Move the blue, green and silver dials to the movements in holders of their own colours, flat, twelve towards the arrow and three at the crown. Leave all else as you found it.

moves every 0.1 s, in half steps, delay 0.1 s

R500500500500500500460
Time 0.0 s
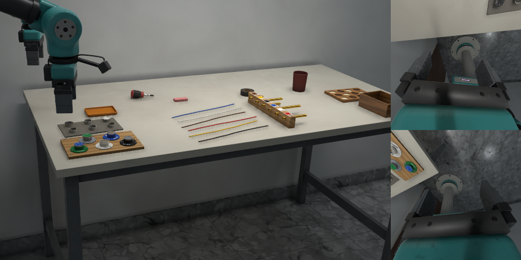C522 R422611559500600500513500401094 L365619689500600501513501401094

R499508510500498500460
R498518527500494500460
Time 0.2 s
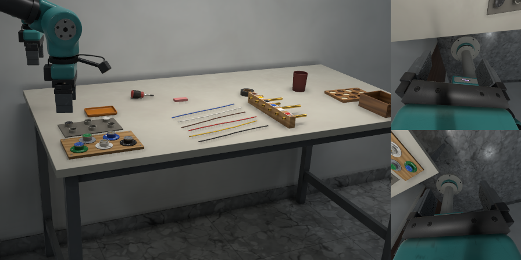C522 R422611559500600500513500401085 L365619689500600501513501401094

R495532544500492500460
R492544560500492500466
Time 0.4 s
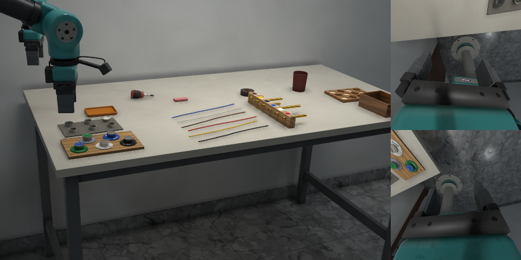C522 R421614563500600500516500401067 L365619689500600501513501401094

R492552573500490500500
R492558579500490500500
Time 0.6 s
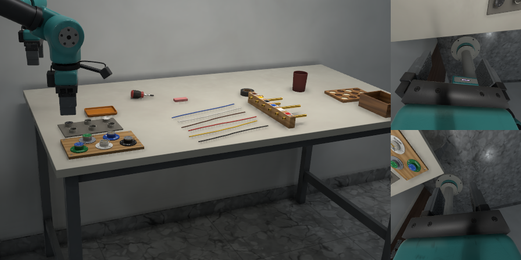C522 R420619570500600500519500402049 L365619689500600501513501401094

R491562585500490500500
R491564583500490500500
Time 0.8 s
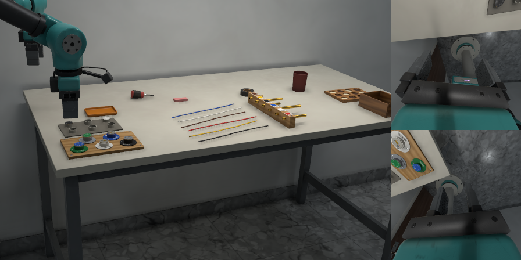C522 R419626579500600500523500403038 L365619689500600501513501401094

R491566583500490500500
R492564579500490500500
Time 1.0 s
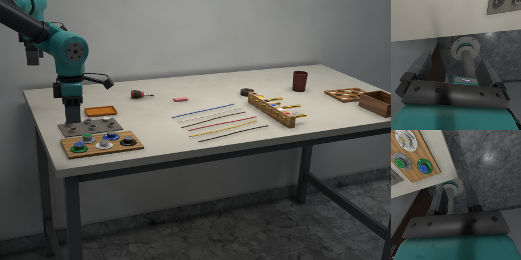C522 R418633588500600499527499404038 L365619689500600501513501401094

R492566581500490500500
R491568577502490501500
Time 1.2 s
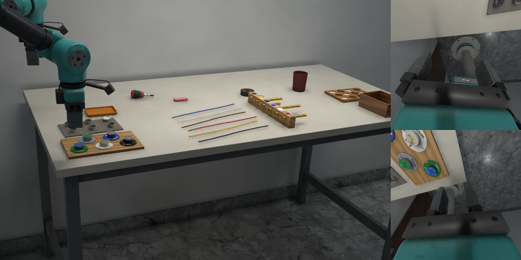C522 R418640597500600499531499405038 L365619689500600501513501401094

R491564569502490501500
R494558555500490500500
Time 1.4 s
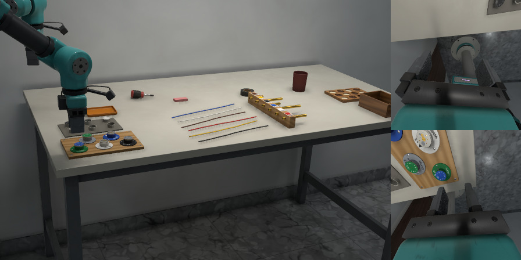C522 R417648605500600500534500406038 L365619689500600501513501401094

R496544539501490498500
R497534522500492500500
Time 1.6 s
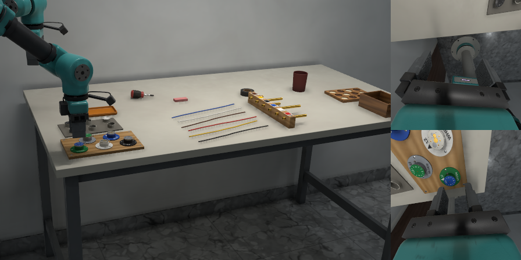C522 R416653611500600499538500407038 L365619689500600501513501401094

R499522510
R501510504500498500500
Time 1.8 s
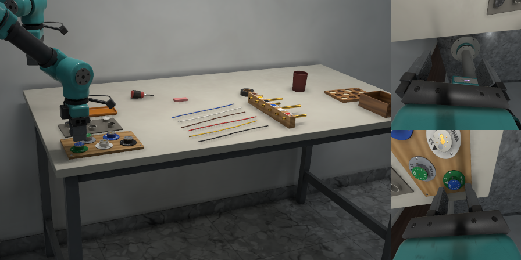C522 R416657613500600499540500408038 L365619689500600501513501401094

hold
hold
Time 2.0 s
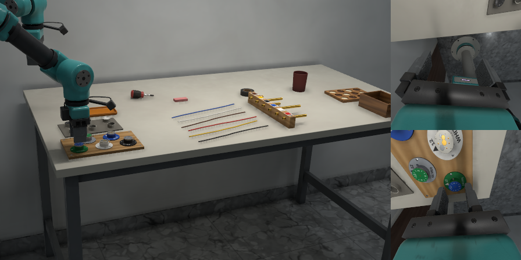C522 R416657613500600499541500409038 L365619689500600501513501401094

R500502500
R500510500
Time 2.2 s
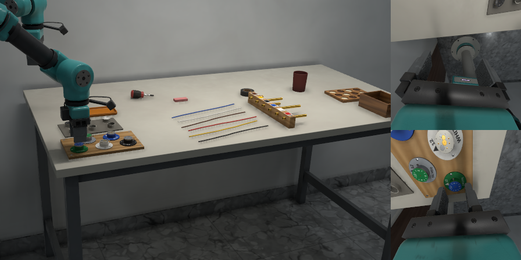C522 R416657613500600499541500409038 L365619689500600501513501401094

R499520502
R499520502
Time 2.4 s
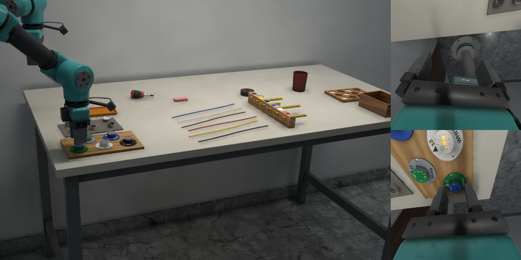C522 R416659613500600499541500409038 L365619689500600501513501401094

R499516502
R500510500
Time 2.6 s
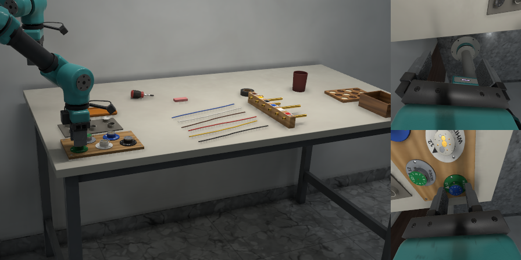C522 R416661613500600499541500409038 L365619689500600501513501401094

R500508500
hold
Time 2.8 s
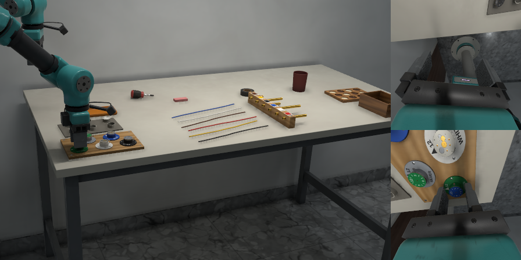C522 R416662613500600499541500409038 L365619689500600501513501401094

hold
hold
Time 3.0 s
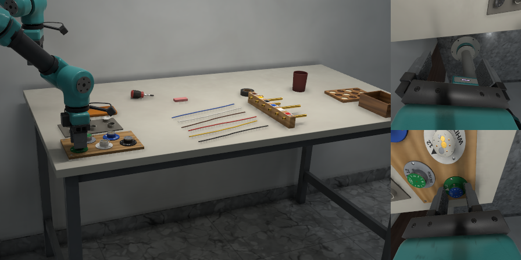C522 R416662613500600499541500409038 L365619689500600501513501401094

R500500500500500500493
hold
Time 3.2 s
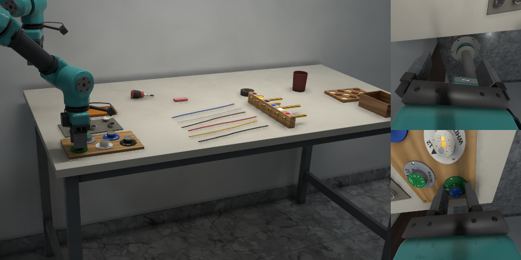C522 R416662613500600499541500409036 L365619689500600501513501401094

R500500500500500500493
hold
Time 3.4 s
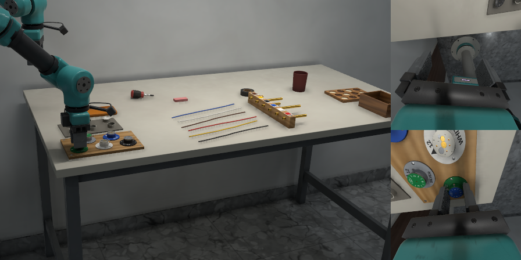C522 R416662613500600499541500409028 L365619689500600501513501401094

R500500500500500500493
hold
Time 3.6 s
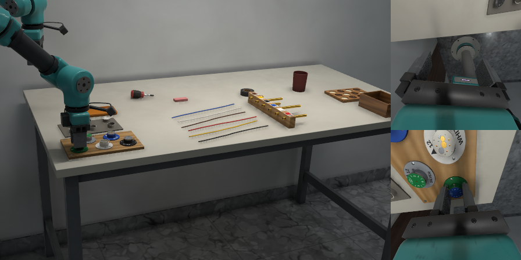C522 R416662613500600499541500409028 L365619689500600501513501401094

hold
hold
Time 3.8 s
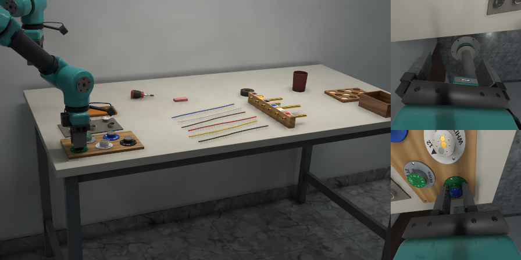C522 R416662613500600499540500409027 L365619689500600501513501401094

hold
R500498500
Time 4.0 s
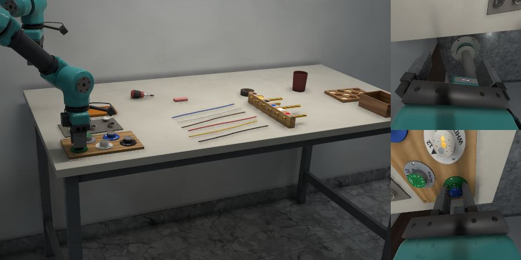C522 R416662613500600499540500409027 L365619689500600501513501401094

R500496500
R500494500
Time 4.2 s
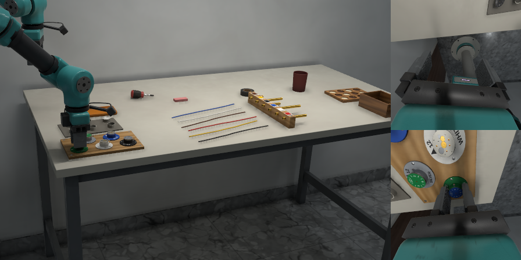C522 R416662613500600499540500409027 L365619689500600501513501401094

R500490500
R502486501500498500500
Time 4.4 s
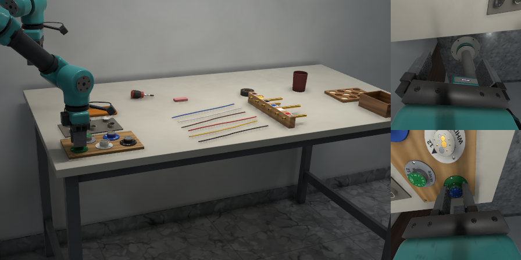C522 R416661613500600499541500409027 L365619689500600501513501401094

R506480508500488500500
R514478517500478500500
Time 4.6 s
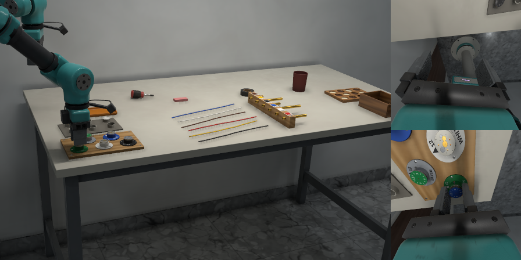C522 R416659613500600499542500409027 L365619689500600501513501401094

R524480532500472500500
R534484546502468501500
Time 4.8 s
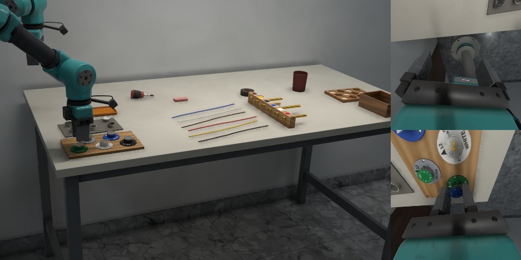C522 R418657616500600499551500414027 L365619689500600501513501401094

R542486555500466500500
R547490556500468500500
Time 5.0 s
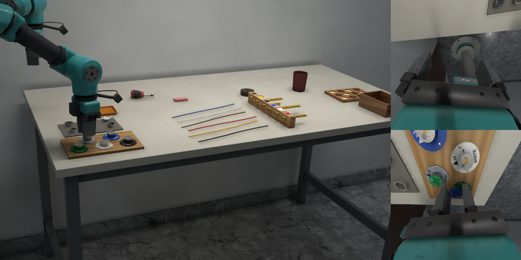C522 R422655621500600500561500421027 L365619689500600501513501401094

R546494560501468498500
R543496557501468498500
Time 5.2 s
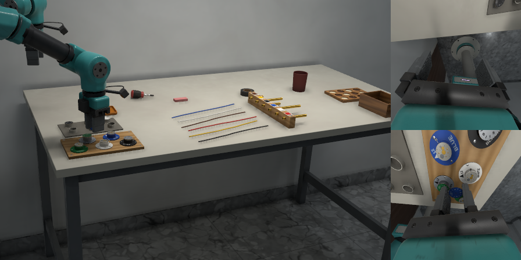C522 R427654628499600500570500429027 L365619689500600501513501401094

R537498549500468500500
R532502539500468500500
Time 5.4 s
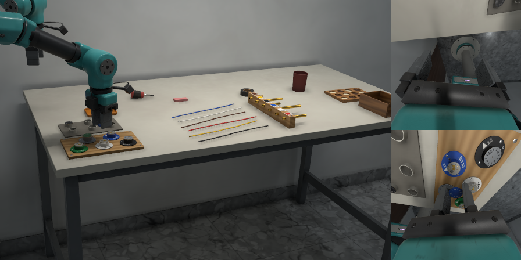C522 R432653634500600500579500438027 L365619689500600501513501401094

R523504528501470498500
R516504517501476498500
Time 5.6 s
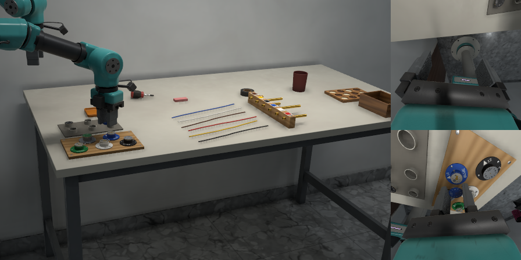C522 R435654638500600500585500448027 L365619689500600501513501401094

R506502508500488500500
R501502503500496500500
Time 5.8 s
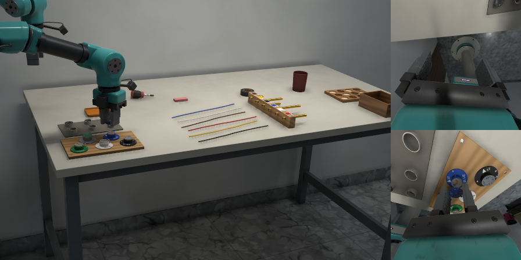C522 R436654639500600500589500455027 L365619689500600501513501401094

hold
R500500500
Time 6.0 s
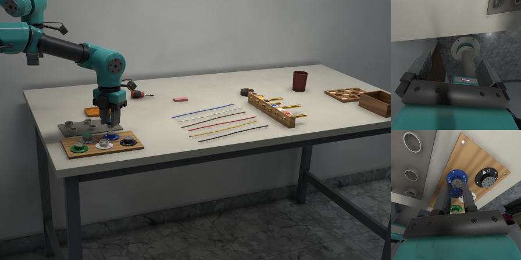C522 R436654639500600500590500456027 L365619689500600501513501401094

hold
hold
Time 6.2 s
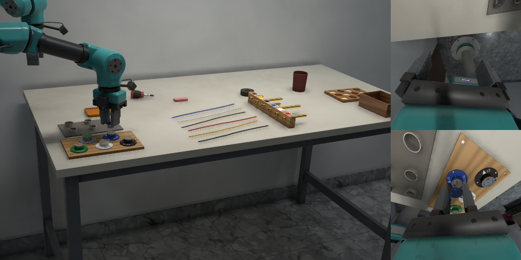C522 R436654639500600500590500456027 L365619689500600501513501401094

R503520499
R503538497
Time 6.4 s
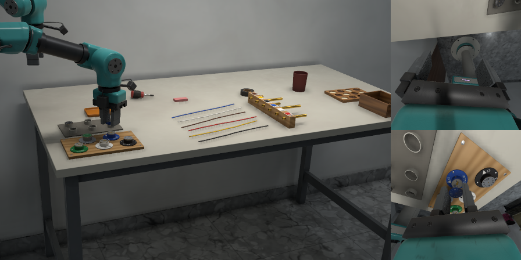C522 R436655639501600500590499455027 L365619689500600501513501401094

R501536496
R501520498
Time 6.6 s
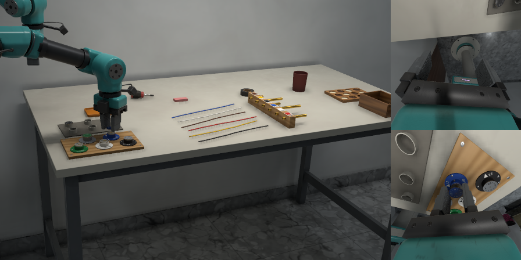C522 R436659639500600500590500455027 L365619689500600501513501401094

R501510498
R500506500
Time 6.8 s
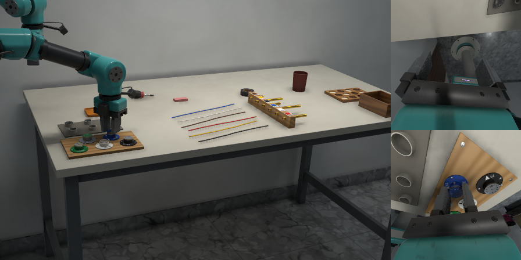C522 R436661639500600500590500455027 L365619689500600501513501401094

R500504500
hold
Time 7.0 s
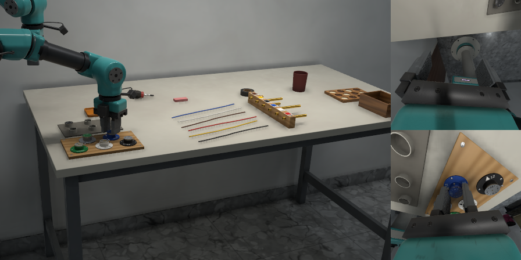C522 R436662639500600500590500455027 L365619689500600501513501401094

hold
hold
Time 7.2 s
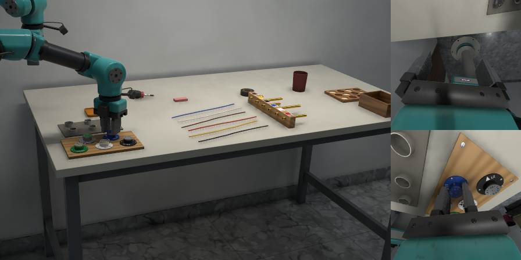C522 R436662639500600500590500455027 L365619689500600501513501401094

hold
hold
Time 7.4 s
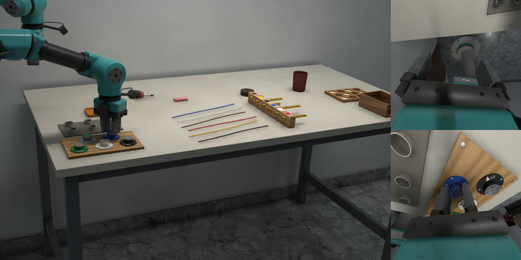C522 R436662639500600500590500455027 L365619689500600501513501401094

R503502499
hold
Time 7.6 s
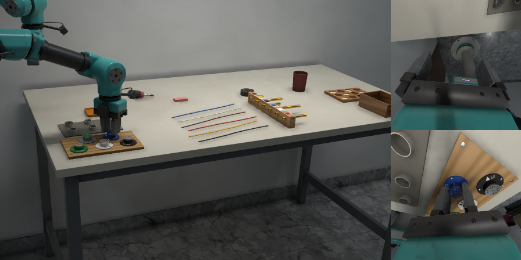C522 R436662639500600500590500455027 L365619689500600501513501401094

hold
R500502500
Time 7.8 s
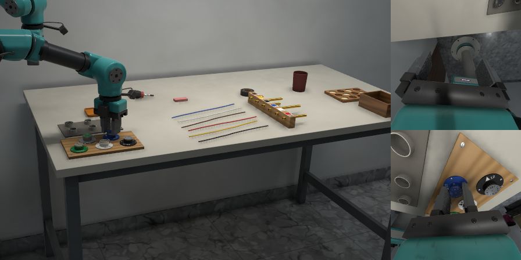C522 R436662639500600500590500455027 L365619689500600501513501401094

hold
hold
